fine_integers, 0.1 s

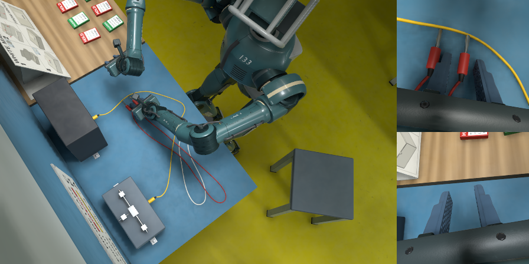R 520 -245 961, 24 -66 -71, -94 -34 -1, 32. L 484 -97 816, 23 -66 -71, -94 -34 0, 31. Base. Camera 613 500 2227, -22 -25 -94, -90 41 10
52006,-24468,96051,20895,-14759,8729,3205,48399,-9673,81562,20921,-14737,8555,3134,0,0,0

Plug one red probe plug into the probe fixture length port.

52022,-24469,96036,20894,-14757,8725,3205,48454,-9643,81460,20999,-14658,8586,39,17,3,3
